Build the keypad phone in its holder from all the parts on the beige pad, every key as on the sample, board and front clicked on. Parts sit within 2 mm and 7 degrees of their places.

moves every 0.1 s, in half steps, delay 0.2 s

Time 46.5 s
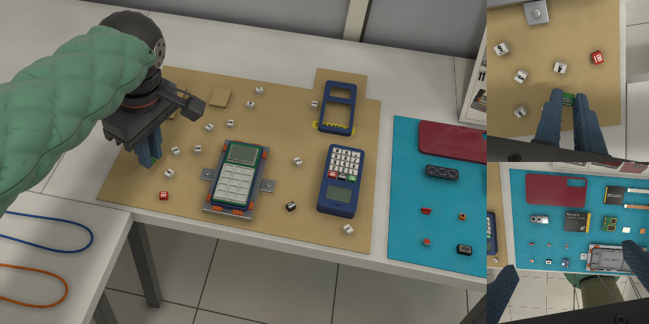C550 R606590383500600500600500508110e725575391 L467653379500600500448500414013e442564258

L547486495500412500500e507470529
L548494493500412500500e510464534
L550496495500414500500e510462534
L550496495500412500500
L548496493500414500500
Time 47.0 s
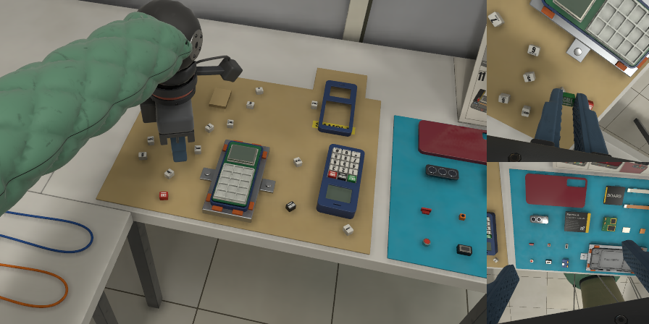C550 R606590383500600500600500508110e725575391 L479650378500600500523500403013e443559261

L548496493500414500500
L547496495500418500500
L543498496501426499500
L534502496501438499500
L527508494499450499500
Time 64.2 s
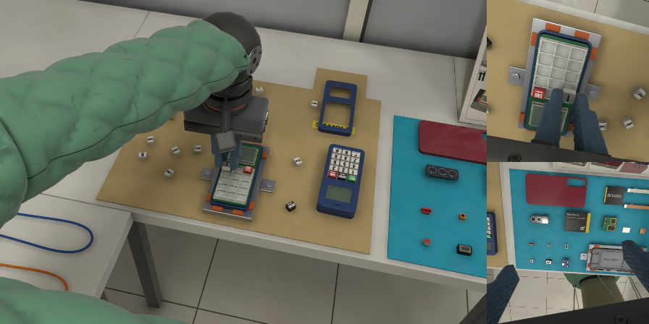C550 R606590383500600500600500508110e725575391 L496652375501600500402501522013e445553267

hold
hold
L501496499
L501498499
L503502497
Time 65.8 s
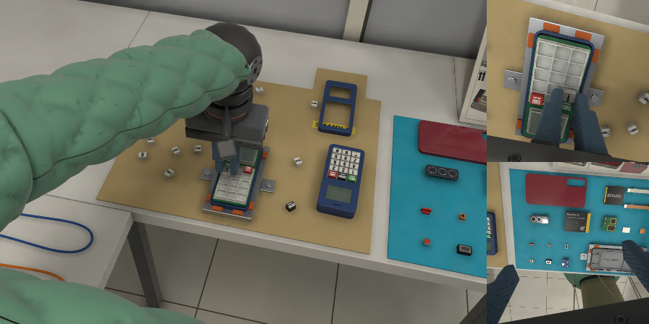C550 R606590383500600500600500508110e725575391 L496655375500600500402500522013e445553269

hold
hold
hold
L500488494
L500482492500500500503
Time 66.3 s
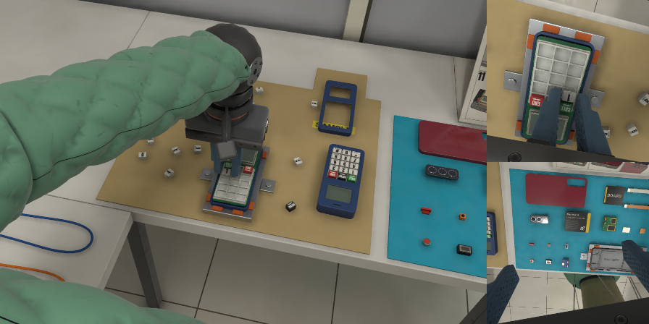C550 R606590383500600500600500508110e725575391 L496656375500600500402500522017e445553269

L500486492
hold
L500500497
L501504499
L501504499
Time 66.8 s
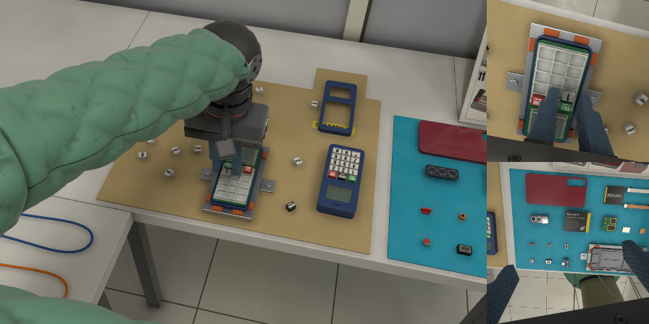C550 R606590383500600500600500508110e725575391 L496654374500600500402500522020e445554267

L501500499
hold
L502496496500500500491
hold
hold
hold
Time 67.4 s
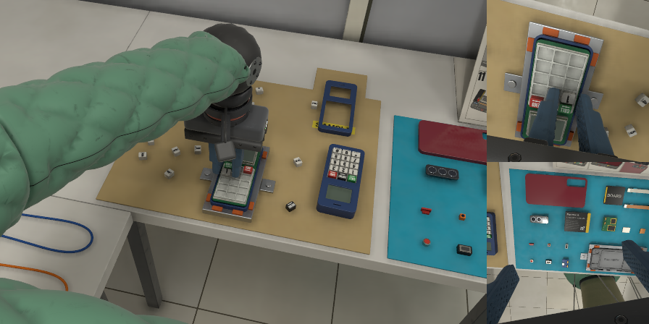C550 R606590383500600500600500508110e725575391 L496655374500600500402500522020e445554268

hold
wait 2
L501494499
hold
hold
L502496496
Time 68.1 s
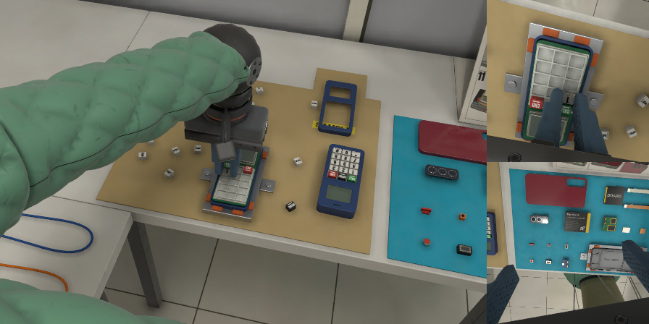C550 R606590383500600500600500508110e725575391 L496655374500600500402500522013e445554268

L502498496
hold
hold
hold
L501496499500500500504
hold
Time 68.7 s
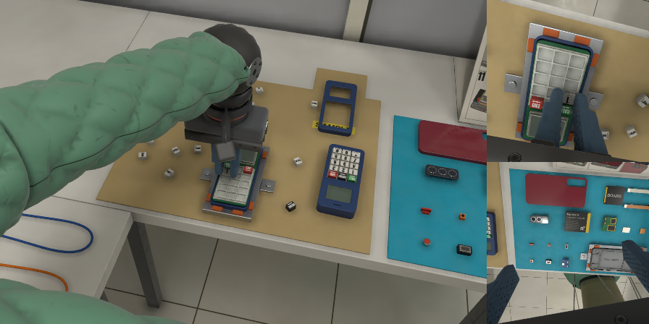C550 R606590383500600500600500508110e725575391 L496655374500600500402500522013e445554268

hold
L502496496
hold
hold
hold
L501490499
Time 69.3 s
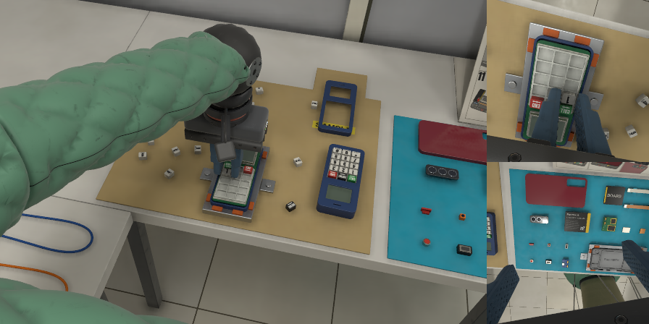C550 R606590383500600500600500508110e725575391 L496655374500600500402500522017e445554268

L501484499500500500503
hold
hold
L500502497
L500504497
L502504496
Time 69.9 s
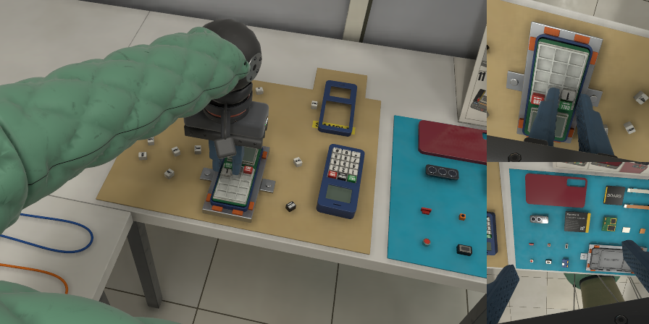C550 R606590383500600500600500508110e725575391 L496654374500600500402500522020e445553267

hold
hold
L501496499501500501491
hold
hold
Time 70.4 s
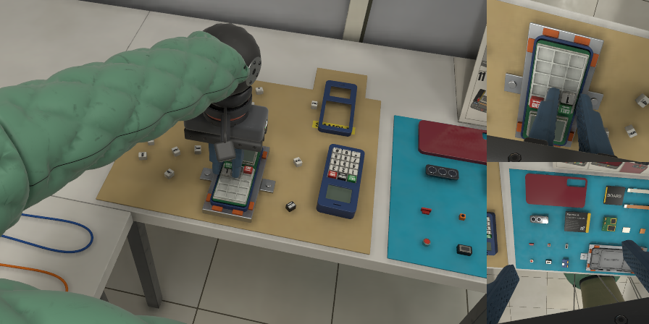C550 R606590383500600500600500508110e725575391 L496655374500600500402500522020e445554268

hold
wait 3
L500494497
hold
L503494497
L503496497
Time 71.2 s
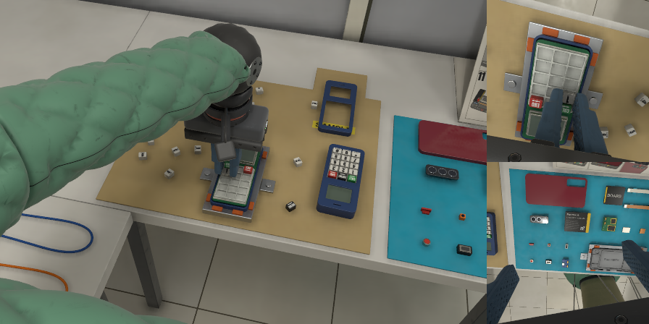C550 R606590383500600500600500508110e725575391 L496655374500600500402500522013e445554268

L503498497
hold
hold
hold
hold
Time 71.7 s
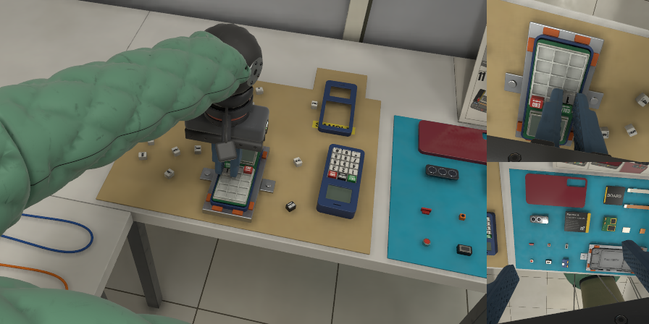C550 R606590383500600500600500508110e725575391 L496655374500600500402500522013e445553268

L500496497500500500504
hold
hold
L503496497
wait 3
L501482499500498500500
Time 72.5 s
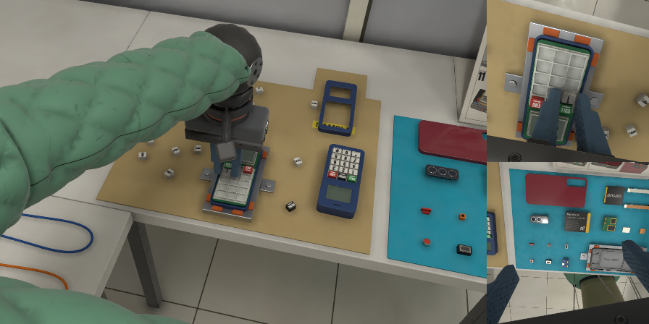C550 R606590383500600500600500508110e725575391 L496655374500600500402500522017e445553268

L503472500500490500500
L511474509500464500500
L519484518500438500504
L526492525500420500500
L530496530500408500500e526458566
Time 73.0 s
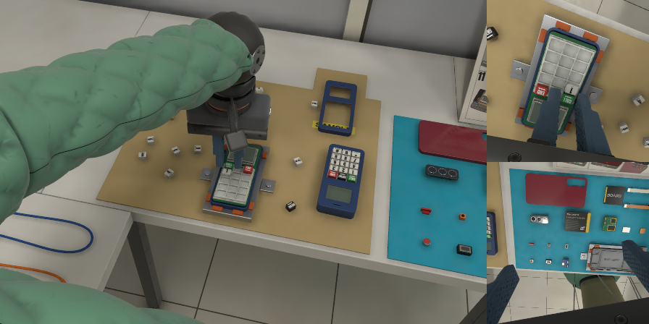C550 R606590383500600500600500508110e725575391 L498651376500600500400500504017e446551268

L530496530500404500500e528462569
L528496531500406500500
L528494531500404500500
L530496530500402500500
L530496530501402501500
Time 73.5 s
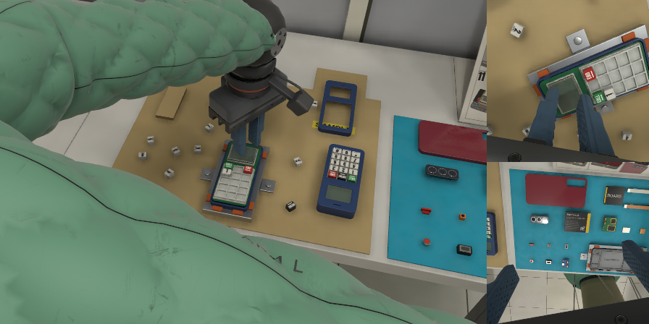C550 R606590383500600500600500508110e725575391 L505651384500600500430500429021e452541282

L530496530501404501500
L530496530501406499500
L528496531501404499500
L527496529500404500500
L528494531500402500500
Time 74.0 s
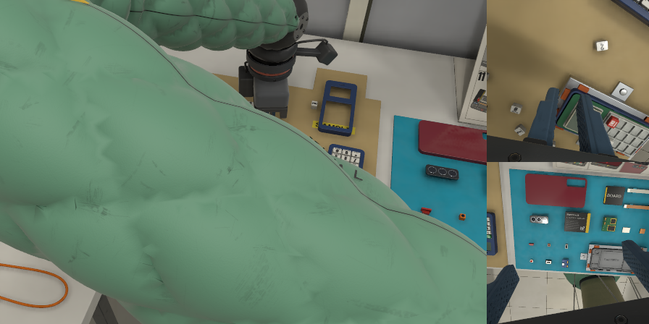C550 R606590383500600500600500508110e725575391 L512651393500600500511500401021e460531296

L530494530500404500500
L530496530500404500500
L528496531501406501500
L527496529501406501500e555472563
L530496530500404500500e536498554
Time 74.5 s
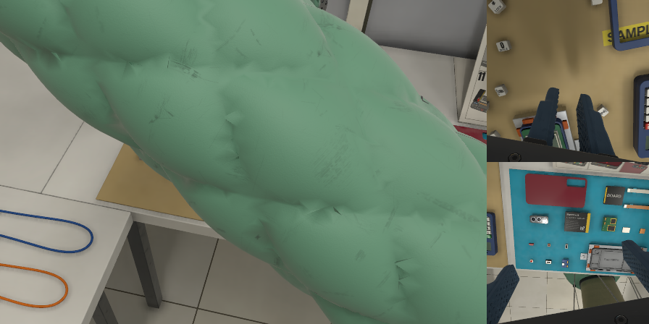C550 R606590383500600500600500508110e725575391 L519651402500600500585500447021e471522309

L530496530501404499500e512526543
L527498529501404499500e510530540
L527496529500404500500e511530541
L531496531500404500500e522520545
L530498530501406501500e518526543
